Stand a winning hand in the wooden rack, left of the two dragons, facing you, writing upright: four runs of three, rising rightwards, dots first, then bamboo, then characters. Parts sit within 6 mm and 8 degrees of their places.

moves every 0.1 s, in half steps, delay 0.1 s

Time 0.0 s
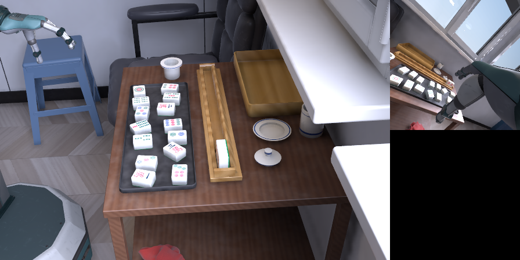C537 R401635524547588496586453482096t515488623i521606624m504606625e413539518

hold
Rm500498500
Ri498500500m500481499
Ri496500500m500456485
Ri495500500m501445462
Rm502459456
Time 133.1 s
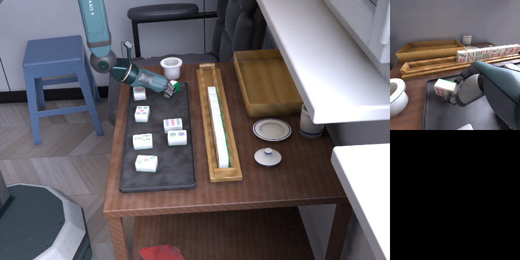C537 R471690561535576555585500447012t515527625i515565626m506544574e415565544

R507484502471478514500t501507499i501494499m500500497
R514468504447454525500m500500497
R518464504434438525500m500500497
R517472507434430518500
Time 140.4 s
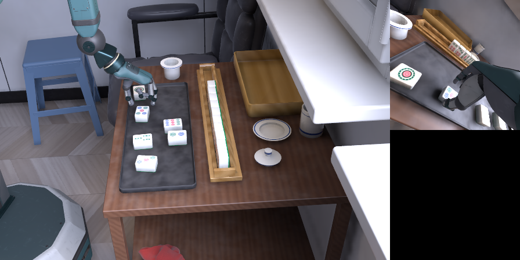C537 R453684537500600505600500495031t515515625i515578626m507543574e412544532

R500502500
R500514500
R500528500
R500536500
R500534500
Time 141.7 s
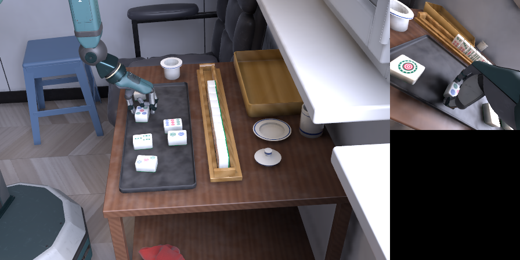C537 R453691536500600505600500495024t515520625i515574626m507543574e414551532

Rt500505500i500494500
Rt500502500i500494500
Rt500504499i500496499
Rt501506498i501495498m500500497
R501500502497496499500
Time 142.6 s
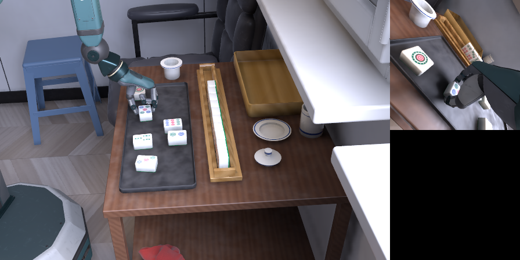C537 R455691538505599484597499526019t515522624i515571626m507543570e414552534

R505506520440424468500
R503504516447438463500
R506488511488484489500m500501498
R512470504531534523500
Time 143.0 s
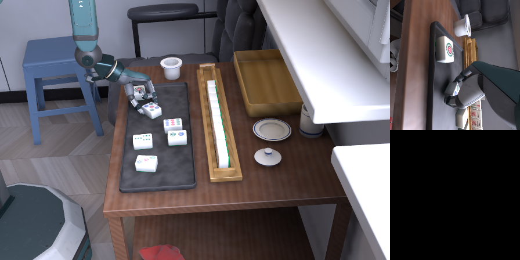C537 R457692541539583459573499568019t515522624i515571626m507543567e414557540

R519462500554562534500
R518470496557572531500
R517478494558578522500
R516482490557580512500
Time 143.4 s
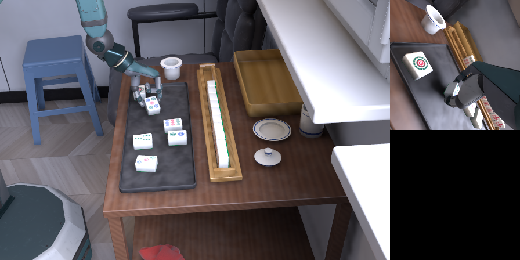C537 R459686542506598483595499530020t515522624i515571626m507544566e413548537

R512486485558580501500
R507492483558580495500
R502496482559576486500
R498500482559572475500
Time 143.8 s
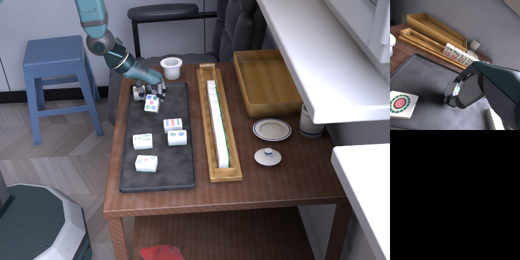C537 R461683541507597523596500473020t515522624i515571626m507544566e412546533

R492508482562568464500
R487512481560558458500
R483514481538536470500
R483512482516516486500
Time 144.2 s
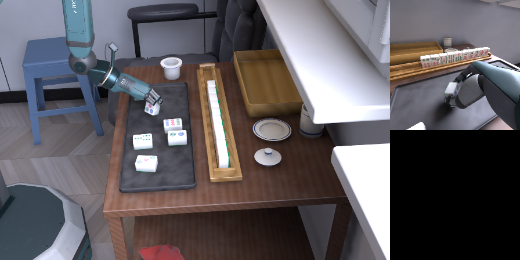C537 R461684538544575549575500434020t515523624i515571626m507544566e415557530

R490508489
hold
hold
hold
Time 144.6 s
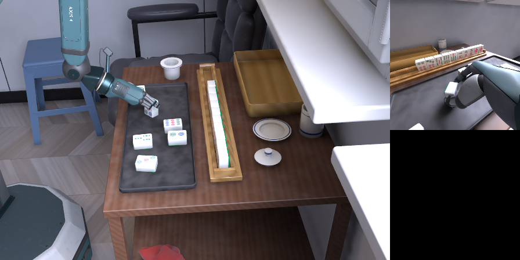C537 R459685537549572550572500430020t515522624i516571626m507544566e415561529

Rt500504499i500496499
R500500500t499500500i500499500
Rt500498500i500502500
Rt500496500i500504500
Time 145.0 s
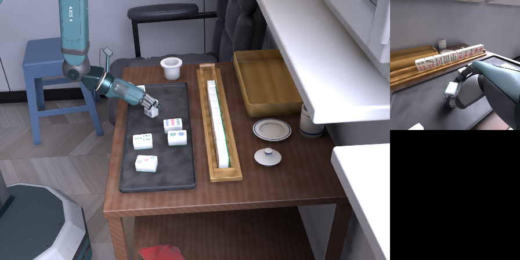C537 R459685537548572550572500431021t515521624i515571626m507544566e415561528

Rt500494500i500507500m500500502
R502496499499500503500i500505500m500499505
R502476499494496506500t500498500m500500506
R503456501486488513500m500500505
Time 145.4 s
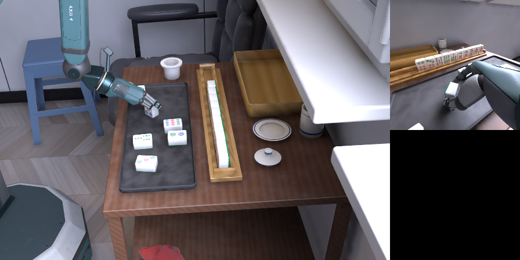C537 R459684537547573550572500431029t515516625i515578626m507544569e415561529

R506458504469474526500m500500503
R510472505454456533500i500499500
R511484507446442533500m499500501
R510492509442432528500
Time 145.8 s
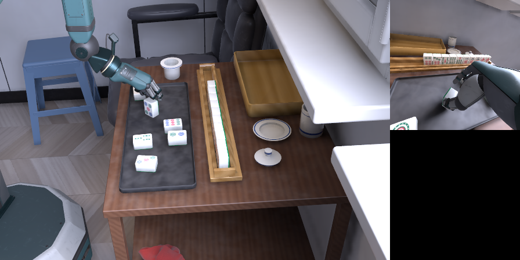C537 R460678537523590537586499449029t515516624i515578626m507544573e412546529

R506496513441426520500m500500501
R504496511443422511500
R502498512442420503500
R498500511443420494500
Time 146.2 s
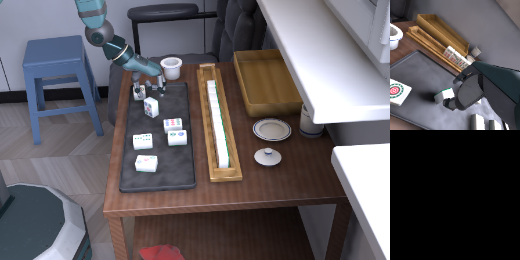C537 R460677537501600501600499501029t515516624i515577626m506544574e410539532

R494502513442422486500
R491504511442424478500
R489506510441430465500
R487506506444440460500
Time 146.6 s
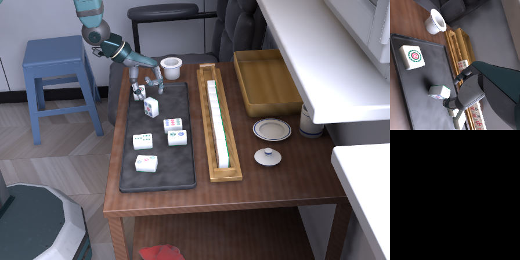C537 R460677538523591466584499554029t515516624i515577626m506544574e410540536

R491506503462462471500
hold
hold
hold
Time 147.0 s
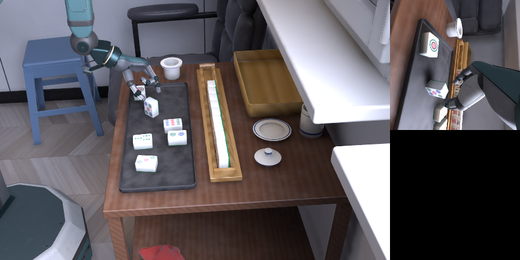C537 R459677538547576455569500572029t515516624i515577626m506544574e412547539

R497510499t500502500i500497500
R497520497t500506499i500494499m500500498
R497532497t500502500i500498500m499500500
R499536498t500506499i500495499m500500498
R500526500t500501500i500499500m500500501
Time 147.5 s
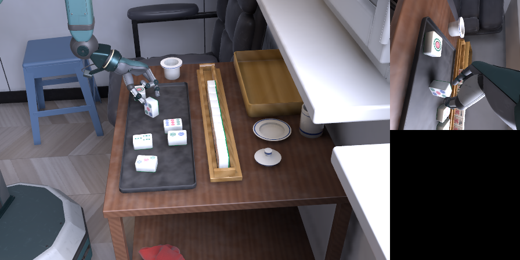C537 R459681538546576455570500572023t515520624i515573625m506544573e413550538

Rt500504499i500495499m500500499
Rt500499500i500502500m500500501
Rt500499501m500500501
Rt500502501i500497501
Ri499497500
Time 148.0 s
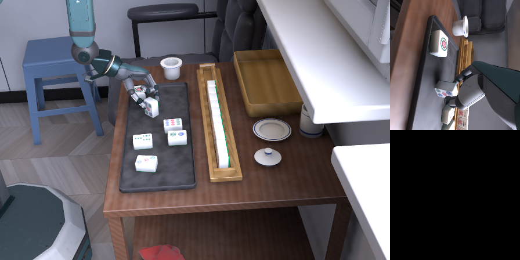C537 R459684538546576455570500572021t515522624i516572625m506543574e414554538

Rt500505500i499496500
Rt500505500i500495500
Rt500505500
Rt500505500i500495500
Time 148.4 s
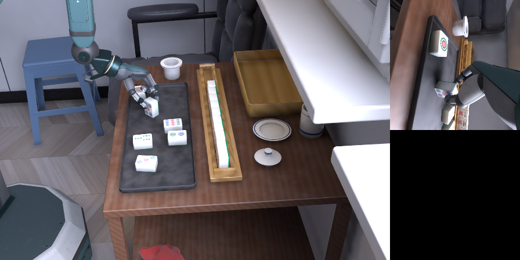C537 R459684538546577455570500572014t515526624i515568625m506543574e414554538

Rt500501500i500498500
Rt500504499i500495499m500500499
R500500500503504503500t500505498i501494498m500500497
R508498499523522517500t500507498i501492498
R516494499541542532500m500500497
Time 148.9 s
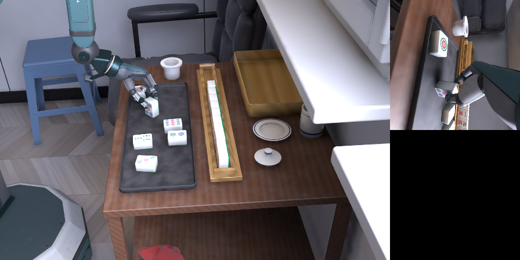C537 R459685538545577456570500571011t515528624i515565626m506543573e414553538

R521494499550556536500i500494499m500500497
R519496500553562530500i501494499m500500497
R518498498552566522500t501506499m500500497
R518498496551570514500
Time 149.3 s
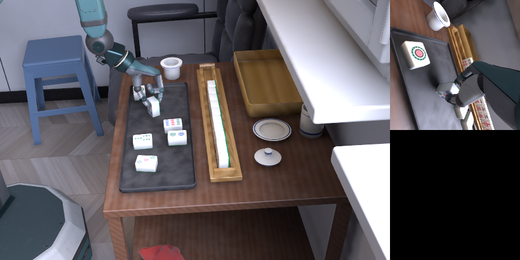C537 R461684539513596474591499541011t514528624i515565626m506544569e413547536

R516500497551570508500
R512502498551570501500
R509502497552570492500
R508498497549564487500
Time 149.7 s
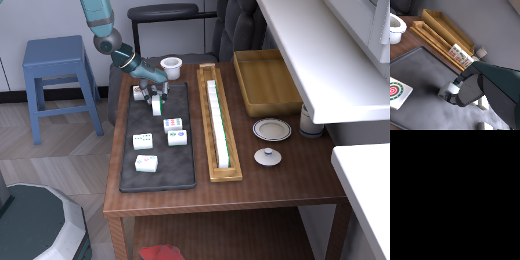C537 R464684540501600508600500492011t515528624i515565626m507544567e413547533

R510470503531538491500
R518444515508506499500
R543446538492482503500
R568470561484468503500
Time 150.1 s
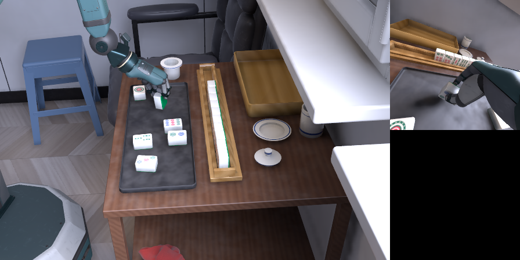C537 R467679541511595529594500465011t515528624i515565626m507544567e412544533

R586488576480460505500
R590494583479458505500
R592496582480460503500
R593498574483466500500
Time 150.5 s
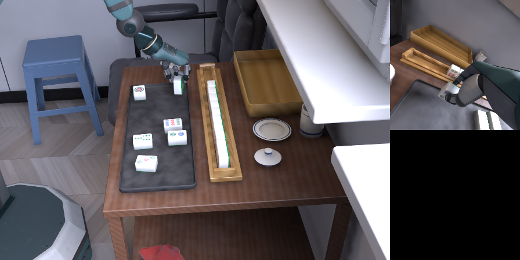C537 R482675555501598517599501489011t515528624i515565626m507544567e412546541

R597500549489478498500
R593498525495490498500
R560498509
R523498500499500498500
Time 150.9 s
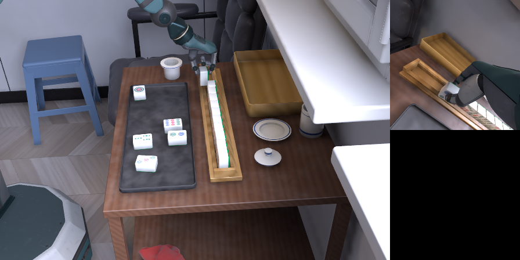C537 R502675566499600508600501507011t515528624i515565626m507544567e414559545

Rt502507499m500501499
hold
hold
hold
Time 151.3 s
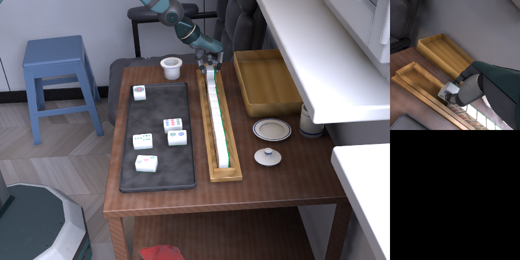C537 R505675566499600508600500507011t516528625i515565626m507544566e414561545

hold
hold
R501512496500502500500
R499524492502504499500
R499528490
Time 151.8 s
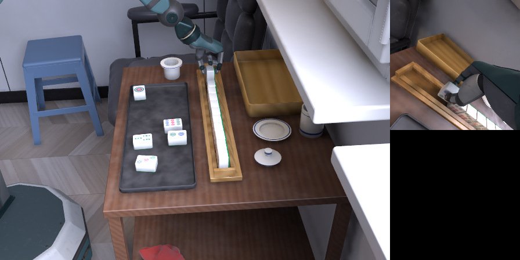C537 R505676566500600508600500506011t516528625i515565626m507545566e414562545

R499522490
R499518492500502500500
R500516494
R501510497
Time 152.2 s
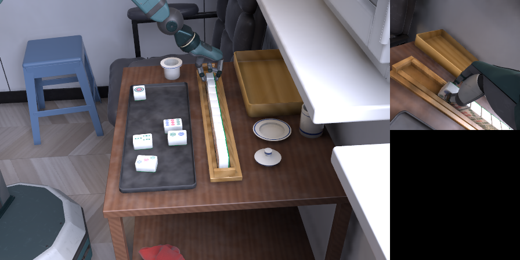C537 R504681564500600509600500505011t516528625i515565626m507545566e415566544

R499504498
Rt499506498
hold
Rt499505499i500495499
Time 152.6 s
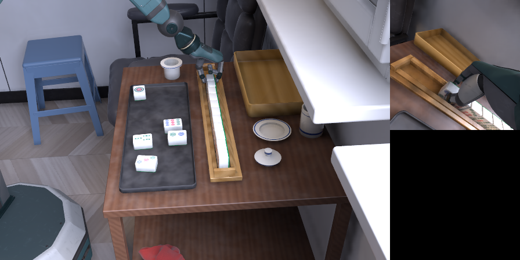C537 R505682564500600509600499504011t516528625i515565626m507545566e415567544

Rt500502500i500498500
R499502498t501499500i500501500
Rt501497500i501503500
R500500500t500495500i500505500
Rt499484500i500517499m500500502
R499494498t499483500i500518500m500501503
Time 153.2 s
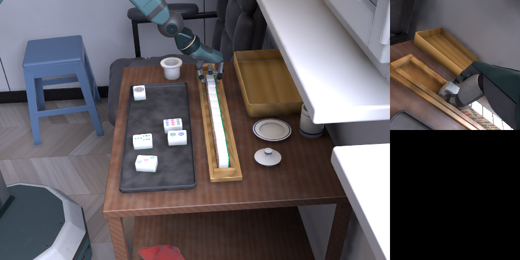C537 R505682564500600509600500504016t516525625i516568626m507545566e415567544

R495474491m500500506
R489456481498500501500i500505500
R477458457496500499500m500499504
R464478432494500500500
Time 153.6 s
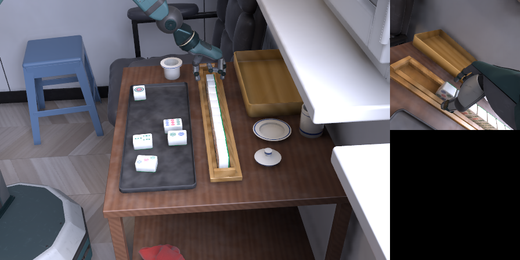C537 R504677562500600508600500504041t515509625i516585626m507545572e415562543

R455492414492502501500m500499502
R451498407490502501500
R448500404490502501500
R450500403490502501500
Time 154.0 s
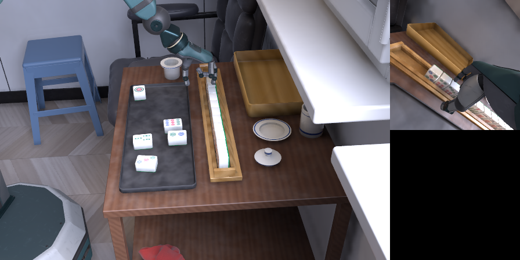C537 R495674546501600503600499503041t515508625i515585626m507543574e414551536

R450500403490502501500
R449500401490502501500
R450502403490504501500
R452506404490504501500
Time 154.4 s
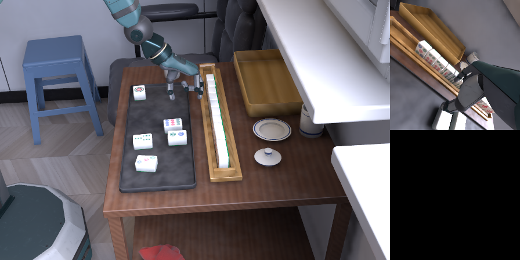C537 R485674526500600495600500501041t515508625i515585626m507543574e412545526

R453512406490504501500
R454516410489504499500
R455518412489504499500
R454522414490506501500
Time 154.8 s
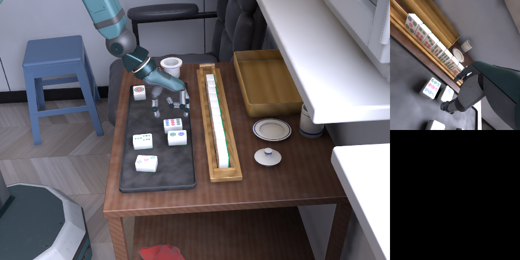C537 R475676507500599488600500498041t515508625i515585626m507543574e410543516

R456524416490506501500
R456524416490506501500
R456522416490506501500
R458522421490506501500
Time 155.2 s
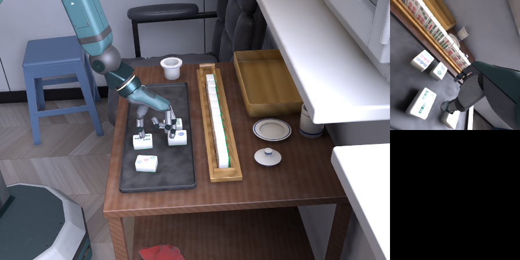C537 R467681489499598481600500494041t515508625i515585626m507543574e409546506

R474514448
R490504478
R498500494
hold
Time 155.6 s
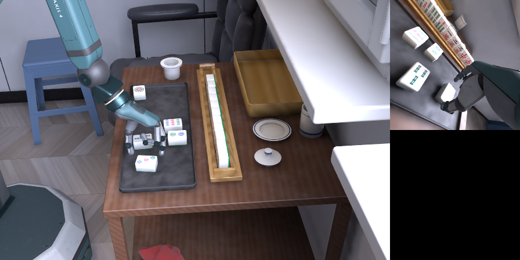C537 R461684478498597477600500492041t515508625i515585626m507543574e407548500

hold
hold
R500514500
R500528500
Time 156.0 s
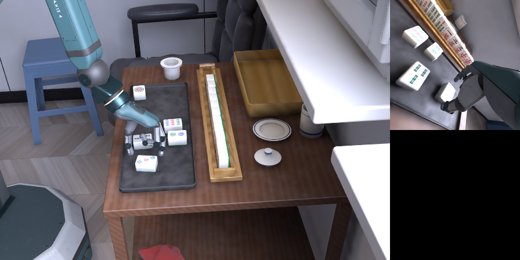C537 R461684478498597477600500492041t515508625i515585626m507543574e407548500

R500536500
R500534500502502499500
R500522500
R500508500500500500500
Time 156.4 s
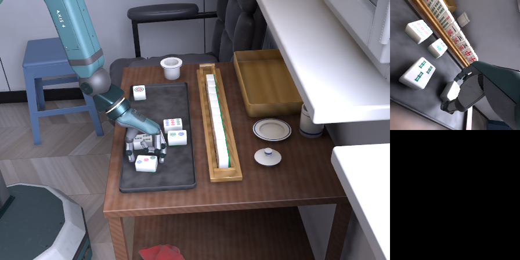C537 R461690478498597477600500491041t515508625i515585626m507543574e408554499

R500500500
hold
Rt500504500i500496500
hold
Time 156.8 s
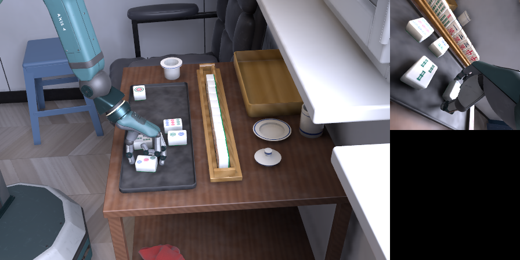C537 R461691478498597477600500491041t515508625i515585626m507543574e408555499

Ri500496500
Rt500503500i500496500
Rt500503500i500495500
Rt500503500i500495500
Rt500504500i500495500
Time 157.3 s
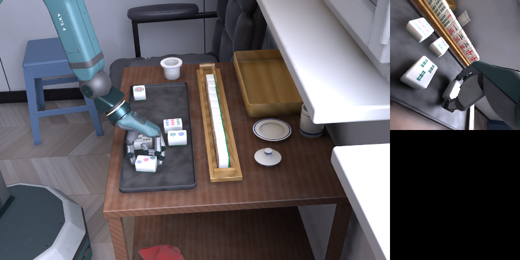C537 R461691478498597477600500491033t515513625i515579626m507543574e408555499

Rt500502500i500497500
Rt500505499i500495499m500500497
hold
R501500502496496499500t500506499i500494499m500500497
R501502516478472499500m500500497
R501504534457446498500t500506500m500500497
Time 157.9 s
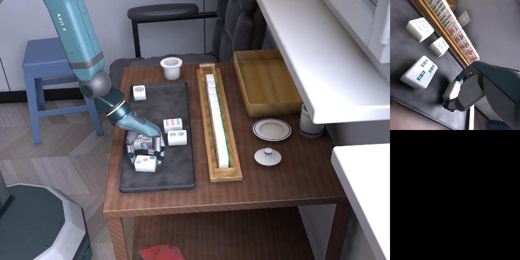C537 R461691478498597476600500492031t515514624i515577625m507543572e408555499

R500506542442436492500m500500497
R500506538447446489500
R503492520490488497500m500501498
R510476503539534510500
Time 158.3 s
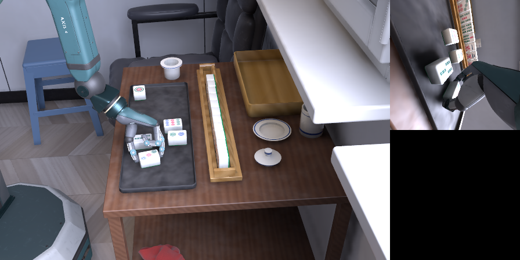C537 R462692484518583448595499531031t515514624i515577625m507543568e411559504

R513472494563562510500
R512478492565572505500
R509484490562576496500
R507488489557578489500
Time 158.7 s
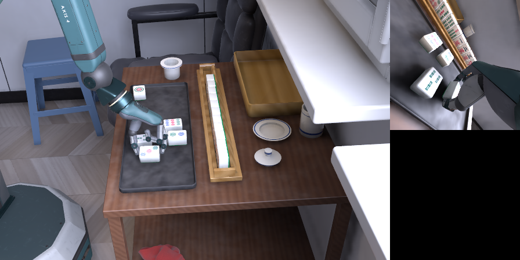C537 R463688485500597477600499496032t515514624i515577625m507544567e409552503

R502494487552578480500
R499496485550578472500
R495500487547576465500
R492504488546572455500
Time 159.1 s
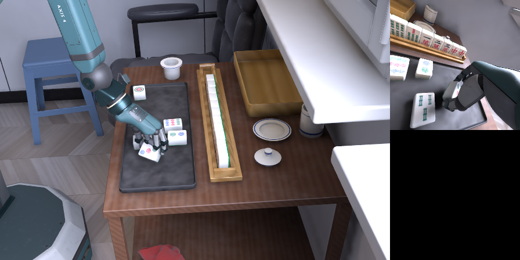C537 R464686484510598514582499443032t515514624i515577625m507544567e408551500

R489510491542566445500
R484514491539556440500
R480514490525538457500
R480514490512518479500
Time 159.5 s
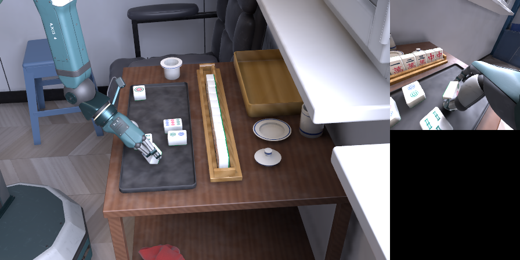C537 R464687483554579528547500412032t515514624i515577625m507544567e408560497

R487510494502506493500
hold
hold
hold
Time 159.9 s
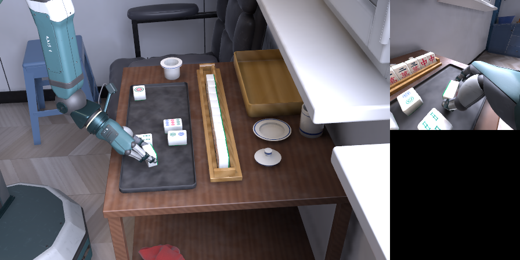C537 R462688482564572527539500408032t516514625i515577625m507544567e408565496

Rt499503500i500497500
Rt499500500i500500501
R498500501t500498500i500502500
Rt500496500i500504500
Rt500494500i500507499m500500502
R502496499t500497500m500499504
R503476501496496508500i500503500m500499505
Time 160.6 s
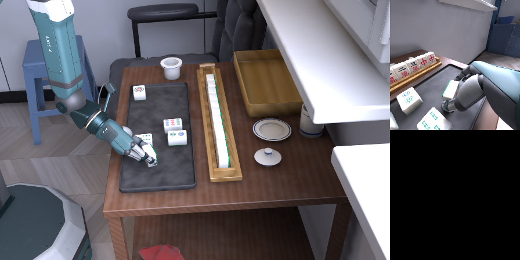C537 R462688482564572527539500408040t516509625i515583625m507544568e408565496

R503456501491488518500m500500505
R508456504482474534500
R510472505472456548500t499501500
R511486509463442553500
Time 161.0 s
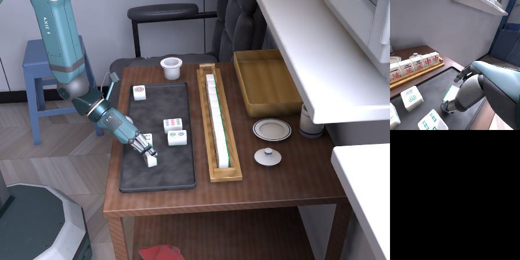C537 R462682482547584527551499414040t516508625i515584626m507544573e407555496

R510492511458432549500
R508494512453426542500
R506496513452422533500
R503498516450420526500
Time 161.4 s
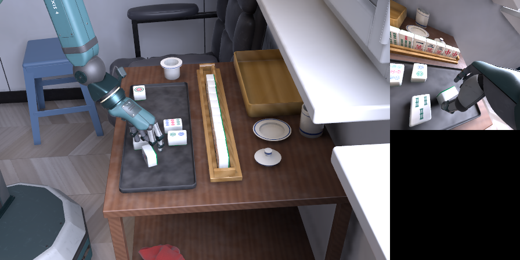C537 R462681483507599509586499449040t515509625i515584626m507544574e406546500

R502500518446420516500
R498502520441422508500m500500501
R494504519439424500500
R491506516434430493500
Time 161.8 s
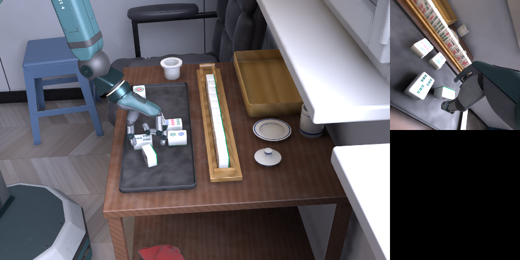C537 R462681485502595470600499504040t515509625i515584626m507544574e408545504

R491506516434438487500
R493504511456462488500
R497502503
R500500500497498499500
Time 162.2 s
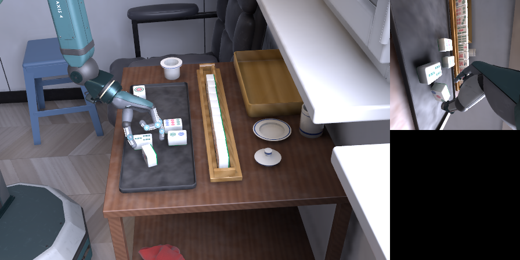C537 R461681487525578442592500539040t515509625i515584626m507544574e410550507

R500500500
R500502500t500505500i500495500
R496508499t500511500i500489500
R496514499503502501500t500506500i500493500
R496524501t501504500i501496500m500500499
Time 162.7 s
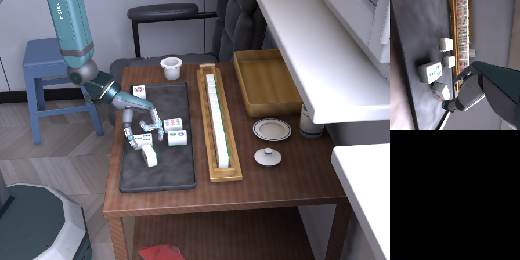C537 R461682487525578442592500539033t515514625i515579626m507544574e410551507

R498530501t500502500i500497500m500499500
R500534500t500503500
R500532500t500501500
R500520500t501505499i501493499m500500498
